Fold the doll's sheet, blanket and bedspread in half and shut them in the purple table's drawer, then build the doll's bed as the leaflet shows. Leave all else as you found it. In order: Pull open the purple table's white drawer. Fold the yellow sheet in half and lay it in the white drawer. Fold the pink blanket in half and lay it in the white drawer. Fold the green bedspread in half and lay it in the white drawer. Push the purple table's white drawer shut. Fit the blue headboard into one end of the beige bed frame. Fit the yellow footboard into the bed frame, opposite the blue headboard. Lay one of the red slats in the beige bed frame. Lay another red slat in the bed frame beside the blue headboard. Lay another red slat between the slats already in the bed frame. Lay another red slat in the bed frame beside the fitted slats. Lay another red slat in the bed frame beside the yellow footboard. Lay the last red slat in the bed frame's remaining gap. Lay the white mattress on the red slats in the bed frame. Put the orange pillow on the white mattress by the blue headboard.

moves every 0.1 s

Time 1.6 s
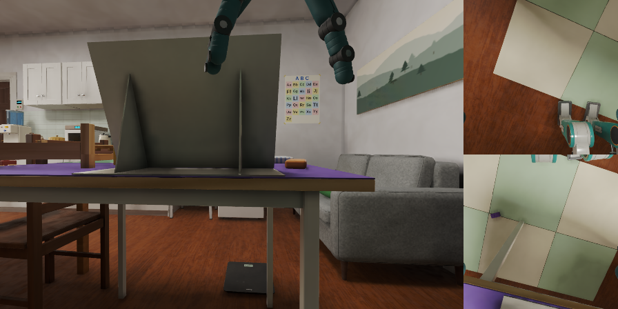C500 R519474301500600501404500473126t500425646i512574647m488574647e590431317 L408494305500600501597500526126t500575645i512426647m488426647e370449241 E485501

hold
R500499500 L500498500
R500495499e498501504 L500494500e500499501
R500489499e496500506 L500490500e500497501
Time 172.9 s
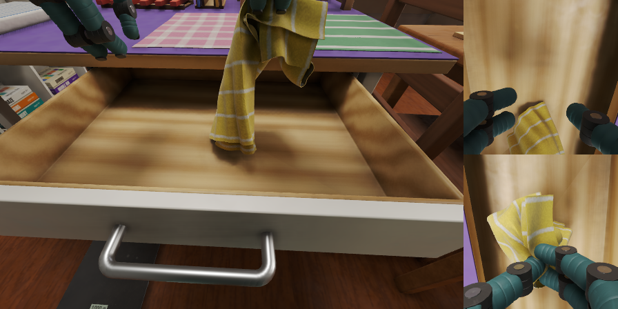C546 R513503312500600500497500400000t500495646i512503647m488505647e587442307 L472513314517599500503500600043t500531645i512471647m488470647e392446295 E503546

R500475501 L491492501499500490500t500499501m500501500
R500475502 L492492501499500490500
R500475502e499483496 L493492501499500490500
R500475501 L494492501500500489500t500499500i500501500m500501500
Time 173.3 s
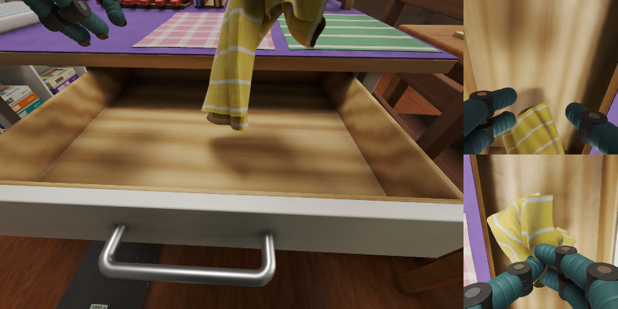C546 R513492312500600500497500400000t500495646i512503647m488505647e588436305 L469509314532595499503500600042t500530646i512471647m488471647e384445286 E503546

R500475501 L496492501500500489500
R500475502 L497492501500500489500
R500476502 L499492501499500490500
R500476502 L499492500499500489500
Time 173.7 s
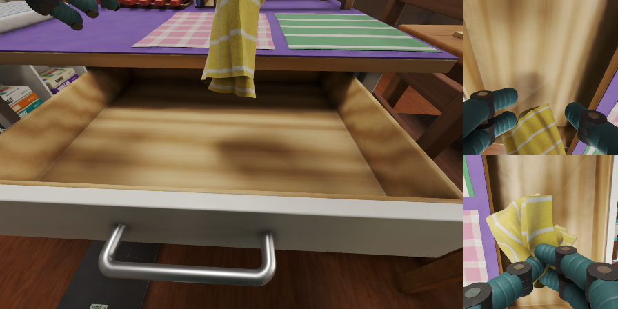C546 R513482313500600500497500400000t500495646i512503647m488505647e587430304 L469506314544590499503500600041t500530646i512472647m488471647e378444278 E503546

R500476502 L500493500499500489500
R500476502 L500493500500500489500
R500476502 L501493500500500488500
R500476502e497487496 L501493499499500488500
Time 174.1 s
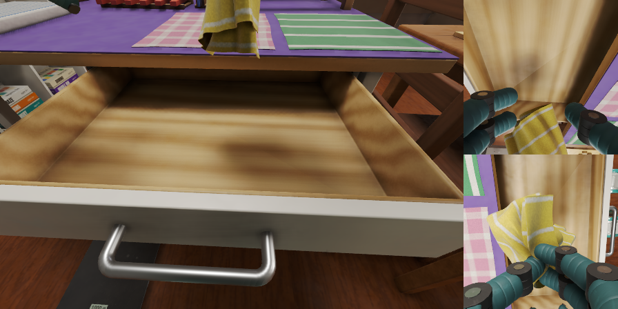C546 R513471314500600500497500400000t500495646i512503647m488505647e586426303 L469502314561579498503500600040t500530646i512472647m488471647e375444272 E503546

R500477502e498486495 L502493499499500488500
R500477502 L503493500499500488500
R500478502 L505494500500500488500
R500478502 L505494500500500488500
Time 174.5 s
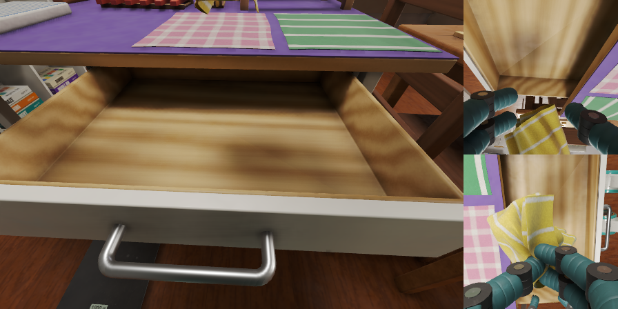C546 R513461314500600500497500400000t500495646i512503647m488505647e585421301 L471499314574568498503500600040t500530646i512472647m488471647e373444268 E503546

R500480502 L505494500499500489500
R500484502 L505495500499500491500
R500489501 L504497500500500493500
R500493501 L503498500
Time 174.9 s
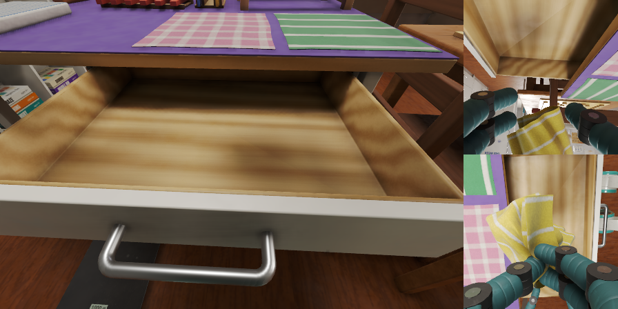C546 R513454315500600500497500400000t500495646i512503647m488505647e583418300 L473497314581558497503500600040t500530646i512472647m488471647e372445266 E503546

R500497500 L501499500500500498500
R500499500
hold
hold
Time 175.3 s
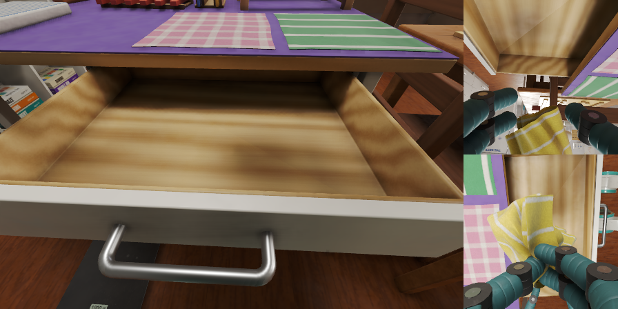C546 R513454315500600500497500400000t500495646i512503647m488505647e583418300 L473497314582557497503500600040t500530646i512472647m488471647e372446266 E503546

hold
E500488
E500462
E500430
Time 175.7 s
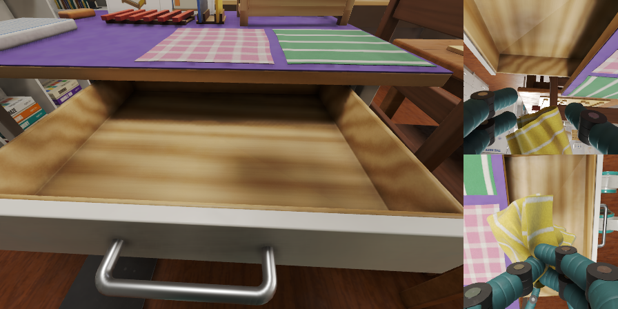C541 R514455314500600500497500400000t500495646i512503647m488505647e583419299 L473498313582557497503500600040t500530646i512472647m488471647e372447265 E503541

E500407
E500404
E500424
hold
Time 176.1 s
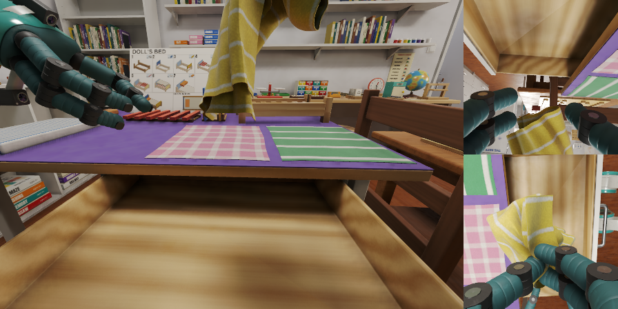C519 R514463311500600500497500400000t500495646i512503647m488505647e583426296 L474505311582557497503500600040t500530646i512472647m488471647e372454263 E503520

hold
hold
hold
hold
hold
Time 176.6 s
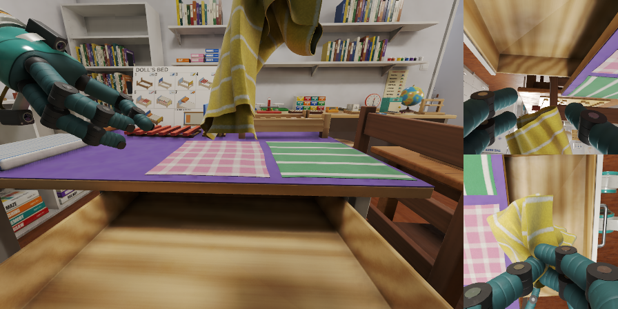C517 R514463311500600500497500400000t500495646i512503647m488505647e583427296 L474506310582557497503500600040t500530646i512472647m488471647e372455263 E503517

hold
hold
hold
R500500501500499500500 L501500500
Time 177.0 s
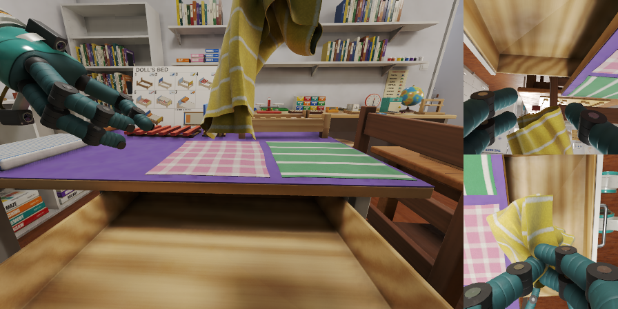C517 R514463311500600500497500400000t500495646i512503647m488505647e583427296 L474506310582557497503500600040t500530646i512472647m488471647e372455263 E503517

R500500501500497500500 L502500500
R501500502500493500500 L503500500500500499500
R502500503500490500500e501495497 L504500500500500498500
R502500504500489500500e502491495 L504500500500500498500e501499502
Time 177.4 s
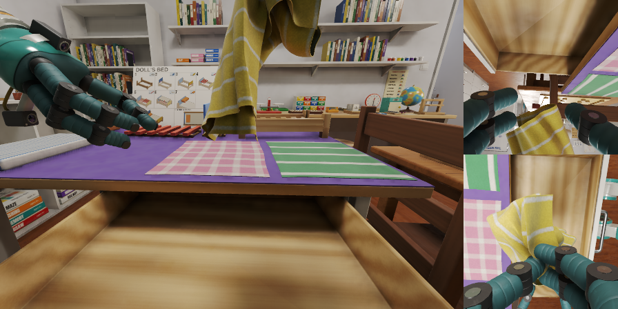C517 R514463312500600500508500400000t500495646i512503647m488505647e583427296 L475506310583556497503500600040t500530646i512472647m488471647e372456263 E503517

R502499504500488500500e501495497 L505499500500500498500
R502500505500487500500e501501500 L505499500500500497500
R502501505500486500500 L505500500
R502500505500486500500 L505500501500500498500
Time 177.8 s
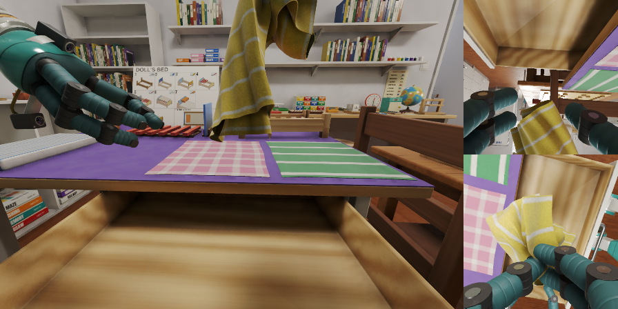C517 R515463314500600500528500404000t500495646i512502647m488505647e584426295 L477506310585553497503500600040t500530646i512472647m488471647e373456265 E503517

R502500505500487500500 L505500501500500498500
R502500505500487500500e501498499 L505500501500500497500
R502500504500487500500e502493496 L505499500500500497500
R502500504501487500500e502495497 L505499500500500498500
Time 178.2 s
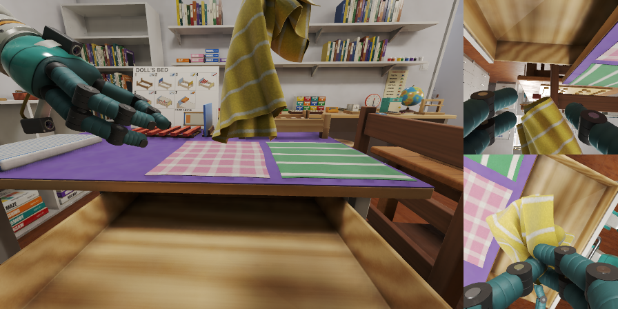C517 R516464316500600499546499411000t500495646i512502647m488505647e584426295 L479506311587550497504500600040t500530646i512472647m488471647e373458266 E503517

R502500505501487500500e501501500 L505500500500500498500
R502500505500487500500e500503501 L505500501500500498500
R502500504500487500500 L505500500500500498500
R502500504500487500500 L505499500500500498500
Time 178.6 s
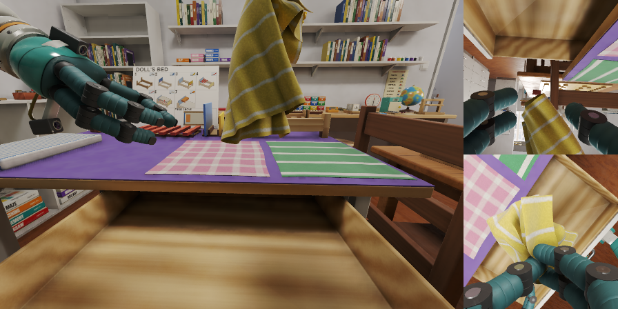C517 R517463318500600500562500422000t500496646i512502647m488505647e584426295 L482505311588547497504500600040t500530646i512472647m488471647e373459267 E503517

R503500504500487500500 L505500500500500497500
R503500505500487500500 L505500500500500497500
R502500505500487500500 L505500500500500498500
R501500504500487500500 L505499500500500498500
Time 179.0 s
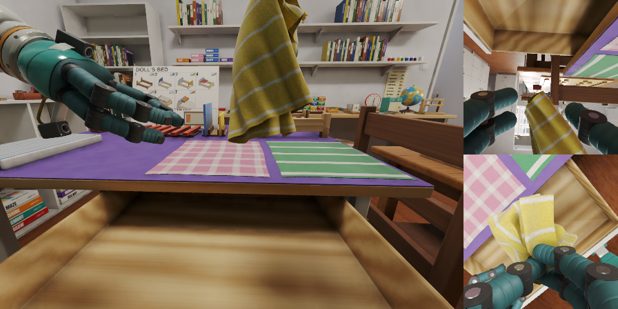C517 R518463320500600500576500435000t500496646i512502647m488505647e584428296 L484505311590544497504500600040t500530646i512472647m488471647e374461268 E503517

R502500503500489500500 L504500500500500498500
R501500503500492500500 L503500501
R501500502500495500500 L502500501500500499500
hold
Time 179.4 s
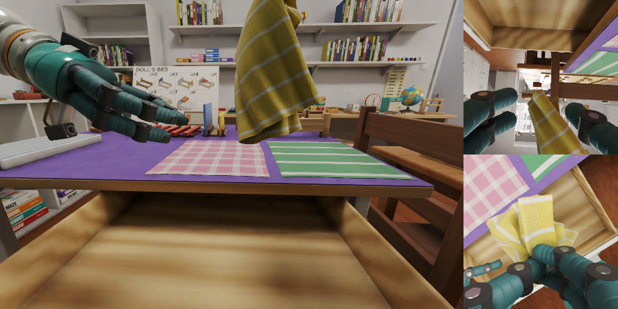C517 R518463321500600500583500444000t500496646i512502647m488505647e584430297 L485505311591542497504500600040t500530646i512472647m488471647e374462269 E503517

hold
hold
hold
hold
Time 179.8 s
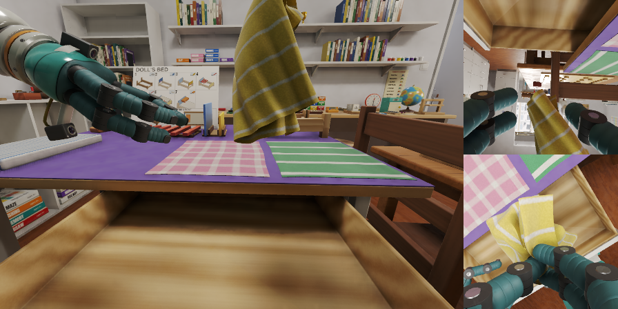C517 R518463321500600500582500443000t500496646i512502647m488505647e584430297 L485505311591542497504500600040t500530646i512472647m488471647e374462269 E503517

hold
hold
hold
hold
hold
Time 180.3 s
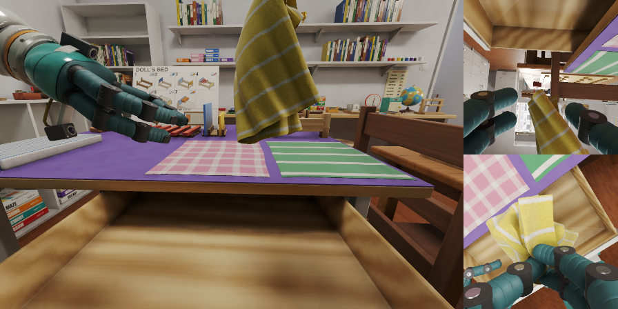C517 R518463321500600500582500443000t500496646i512502647m488505647e584430297 L485505311591542497504500600040t500530646i512472647m488471647e374462269 E503517

hold
hold
L504500500
L509500500
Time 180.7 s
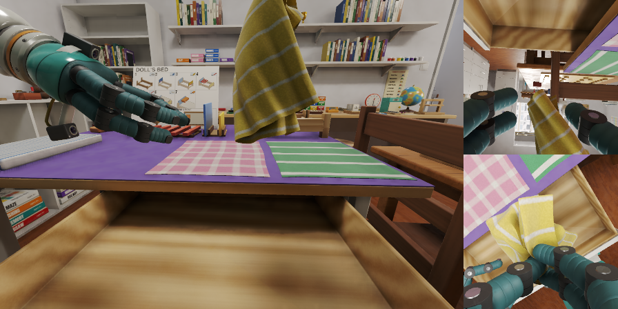C517 R518463321500600500582500443000t500496646i512502647m488505647e584430297 L486505311591542497504500600040t500530646i512472647m488471647e374462269 E503517

L515500500
L519500500
L521501500
L522501500
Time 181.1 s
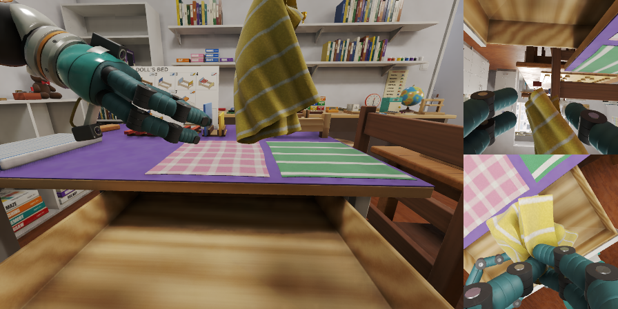C517 R518463321500600500582500443000t500496646i512502647m488505647e584430297 L494505311591542497504500600040t500530646i512472647m488471647e378464275 E503517

L522501500
L522501500
L522501501
L521501501
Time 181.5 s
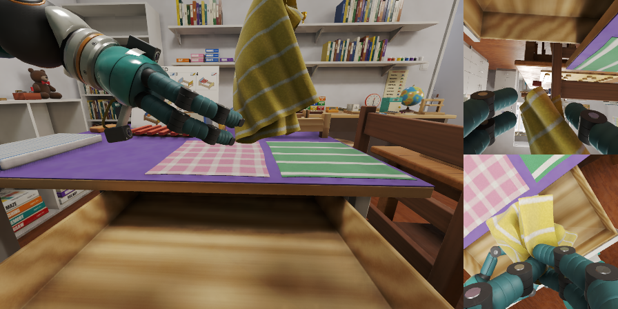C517 R518463321500600500582500443000t500496646i512502647m488505647e584430297 L503506311591542497504500600040t500530646i512472647m488471647e383465283 E503517

L517500500
L511500500
hold
L501501500
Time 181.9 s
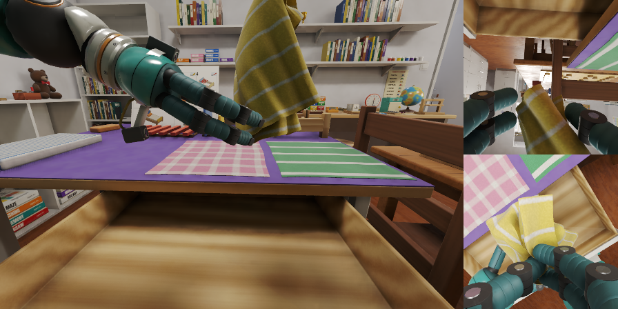C517 R518463321500600500582500443000t500496646i512502647m488505647e584430297 L508506312591542497504500600040t500530646i512472647m488471647e387465287 E503517

L500500500
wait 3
Lt500496500i500504500m500504500
Lt500495500i500506500m500506500
Lt500495500
Lt500495500i500506500m500506500
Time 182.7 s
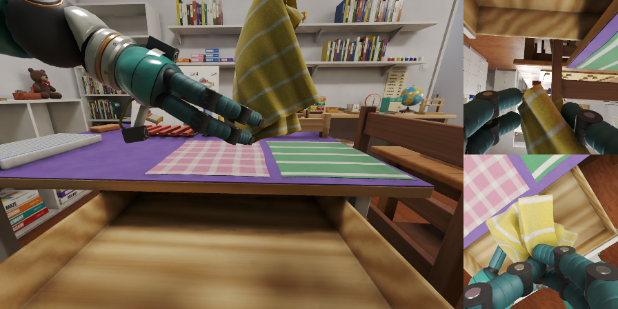C517 R518463321500600500582500443000t500496646i512502647m488505647e584430297 L508506311591542497504500600033t500526646i512476647m488475647e387465287 E503517

Lt500495500i500506500m500506500
Lt500495500i500506500m500506500
Lt500495500i500506500m500506500
Lt500495500i500506500m500506500
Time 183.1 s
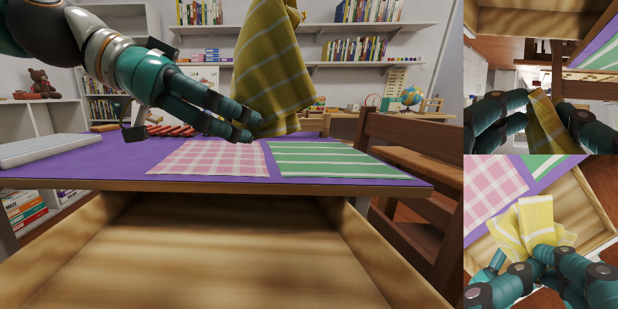C517 R518463321500600500582500443000t500496646i512502647m488505647e584430297 L508506311591542497504500600020t500520646i512483647m488482647e387465287 E503517

Lt500495500i500506500m500506500
Lt500495500i500506500m500506500
Lt500495500i500506500m500506500
Lt500495500i500506500m500506500
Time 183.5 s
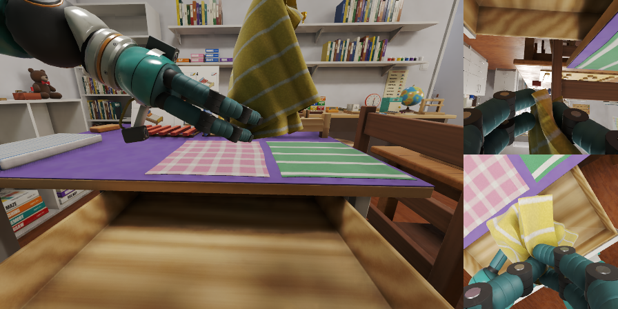C517 R518463321500600500582500443000t500496646i512502647m488505647e584430297 L508506311591542497504500600007t500514646i512490647m488489647e387465287 E503517

Lt500495500i500506499m500507499
Lt500495500i500506499m500507499
Lt500495500i500506500m500506500
Lt500494500i500505500m500506500
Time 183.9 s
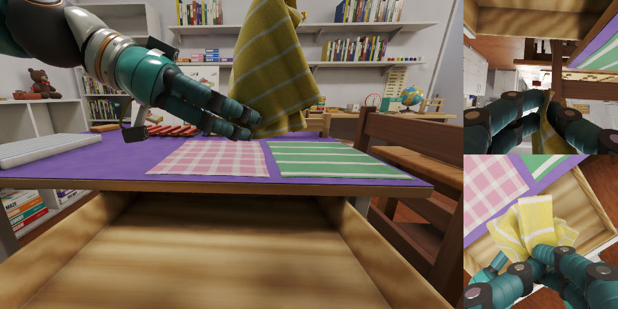C517 R518463321500600500582500443000t500496646i512502647m488505647e584430297 L508506311591542497504500600000t500510646i512495647m488495647e387465287 E503517

Lt500493499i500505499
Lt500497499i500503499m500503499
Lt500487494i500512495m500511495
Lt500477487i500519490m500519490
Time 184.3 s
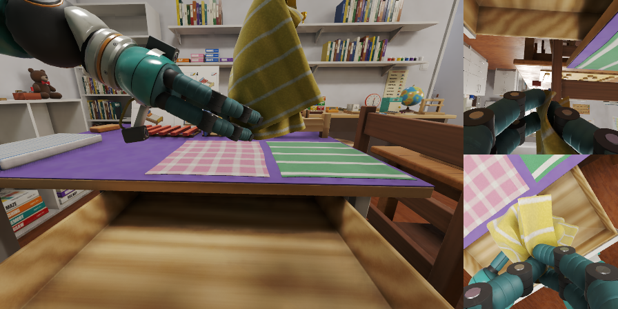C517 R518463321500600500582500443000t500496646i512502647m488505647e584430297 L508506311591542497504500600000t500509647i512496648m488496648e387465287 E503517

Lt500470481i500525486m500525486
Lm500524486
hold
hold
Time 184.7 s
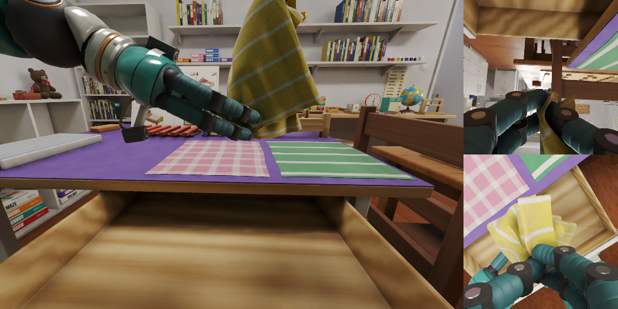C517 R518463321500600500582500443000t500496646i512502647m488505647e584430297 L508506311591542497504500600000t500507646i512498647m488498647e387465287 E503517

hold
hold
hold
hold
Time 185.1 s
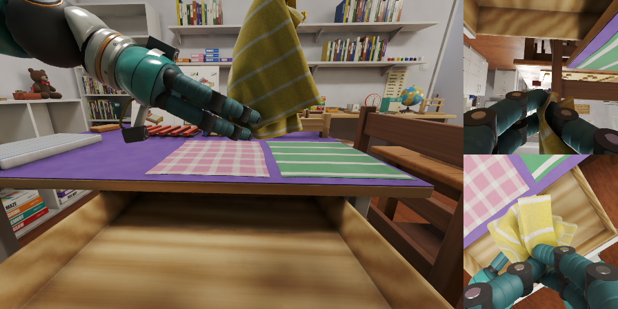C517 R518463321500600500582500443000t500496646i512502647m488505647e584430297 L508506311591542497504500600000t500507646i512498647m488498647e387465287 E503517

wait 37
R500501500500501500500 L498499500
R500501499500503500500 L495497500500500501500
R500501499500506500500 L491494501
R500502498500509500500e502495497 L488491501500500502500
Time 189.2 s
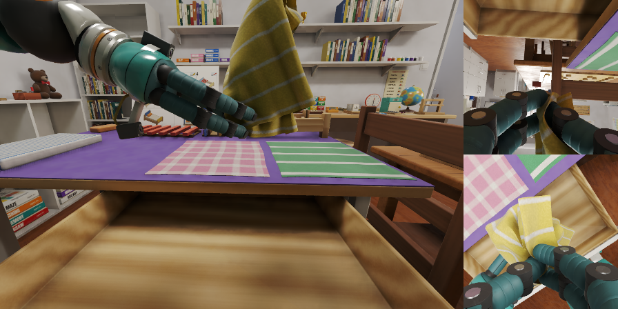C517 R518464321500600500580500439000t500496646i512502647m488505647e584430297 L506504312590543497504500600000t500507646i512498647m488498647e385464285 E503517

R500503497500512500500 L485488501500500503500
R500502497501513500500 L485486500500500503500
R500502497501513500500 L485486500500500503500e491485488
R500503497500513500500 L486485501500500503500e492485489
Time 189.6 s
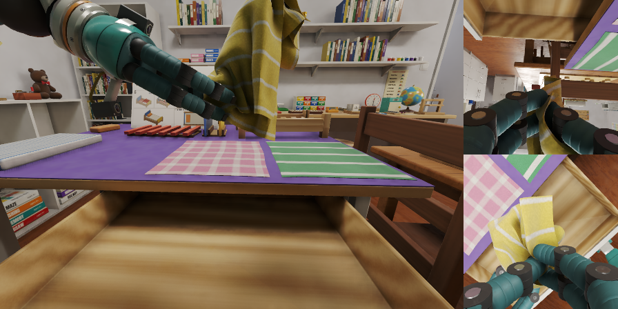C517 R518465320500600501567501426000t500496646i512502647m488504647e585428296 L499499312588547497503500600000t500507646i512498647m488498647e382458280 E503517

R500503497499513500500 L487484501500500503500e494485489
R500503497500513500500 L488484501500501503500e495488491
R500503497500513500500 L489484500500501504500
R500503497500513500500 L490483501500500504500
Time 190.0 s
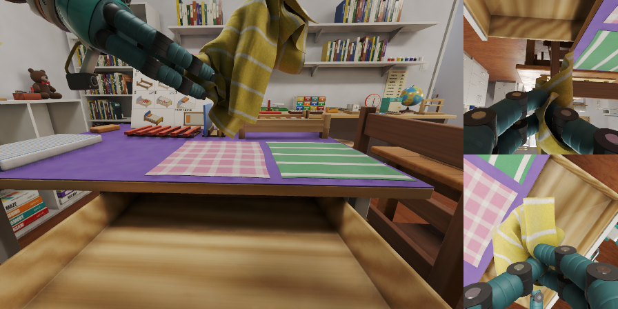C517 R518466318500600500552500414000t500495646i512502647m488504647e586428295 L494493312586551497504500600000t500507646i512498647m488498647e380453276 E503517

R501504496500513499500m500479488 L491482500500500505500
R501504496500513499500 L491480500500500505500
R501504497500514500500 L491480500500500505500
R501504496500513500500 L492480501500500505500
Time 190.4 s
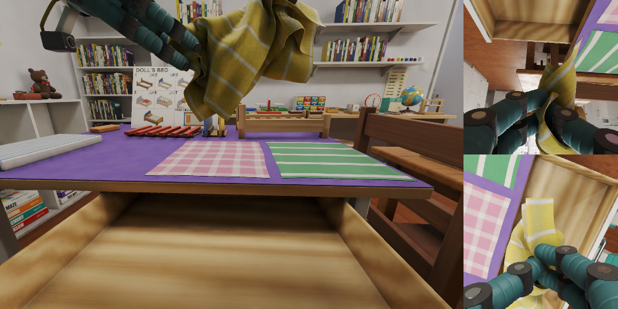C517 R519468317500600500533500406000t500496646i512503647m488504647e587427295 L490485312582557497504500600000t500507646i512498647m488498647e379448273 E503517

R502503496500513500500 L493479501500500506500
R503503496500513500500 L493478501500500506500
R502505496500513500500 L494478500500500506500
R502505496500513500500e504496496 L495477500500500506500
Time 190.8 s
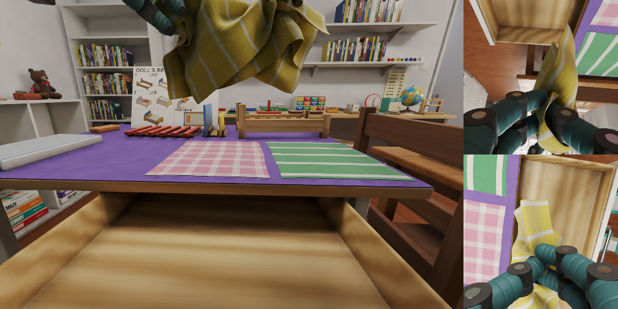C517 R519470315500600500515500401000t500496646i512503647m488504647e589427294 L487476312577564497503500600000t500507646i512498647m488498647e380444273 E503517

R502504496500512500500 L496478500500500506500
R503503497500511500500 L497480500500500506500
R502502498500508500500 L498486500500500504500
R501501499500505500500 L499491501500500503500
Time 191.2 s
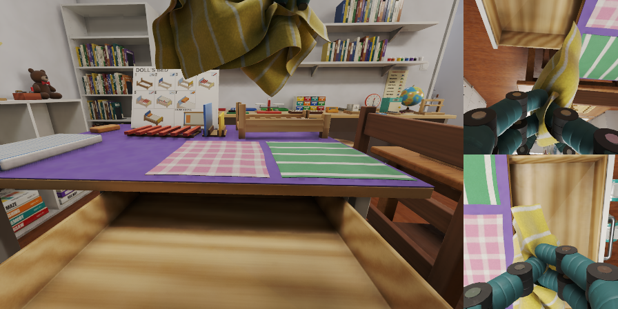C517 R520471314500600500499500400000t500496646i512503647m488504647e590426293 L485467312571570497503500600000t500507646i512498647m488498647e381441274 E503517

R500500499 L500496500
hold
L500500500
hold
